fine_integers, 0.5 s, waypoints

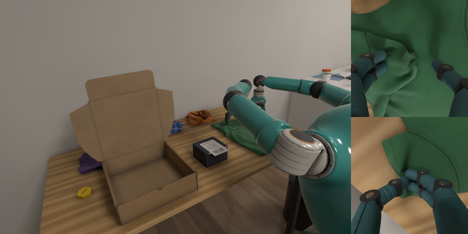R 613 -253 819, 0 1 -100, 54 84 1, 0, tips 0 -8 145, 12 2 146, -12 4 146. L 628 -85 834, 20 5 -98, -40 -91 -13, 72, tips 0 45 145, 12 -44 147, -12 -44 147. Base. Camera -165 726 1362, 82 -42 -39, -49 -87 -9
61329,-25329,81865,8775,30153,148,0,0,-838,14516,1151,176,14635,-1151,393,14624,62758,-8492,83354,-29714,6397,-2883,7192,0,4484,14546,1151,-4408,14656,-1152,-4429,14669,0,0,0

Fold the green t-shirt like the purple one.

61337,-25330,81804,8778,30153,147,88,0,1856,12861,1151,-1952,13402,-1151,-1676,13458,62750,-8515,83663,-29618,6475,-2922,7220,0,4495,14541,1151,-4419,14648,-1152,-4448,14661,7,0,-1
